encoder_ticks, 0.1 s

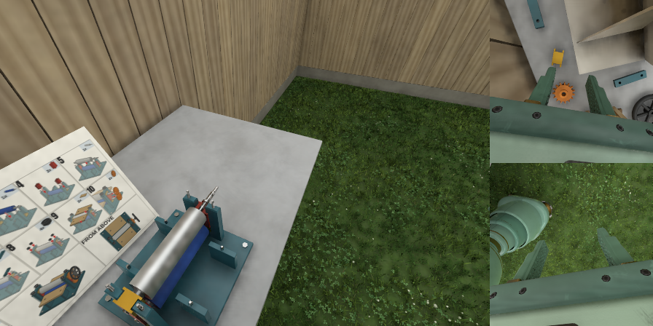R joints 105 93 -74 125 -130 139 -42, 321 -423 304, 1 1 -100, 39 -92 0, 76. L joints 100 98 -103 81 136 -91 126, 350 610 148, 16 -27 -95, -86 -50 0, 47. Torso joints 323. Base. Head -6 43. Camera 154 -8 564, 73 -7 -68, -10 -100 0
3240,3101,1205,3470,574,3629,1574,76,3191,3160,878,2967,3600,1012,3486,47,323,0,0,2048,1985,2538

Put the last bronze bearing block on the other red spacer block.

3240,3101,1205,3470,574,3629,1574,76,3152,3139,823,2946,3594,1123,3407,47,323,0,0,2048,1985,2538
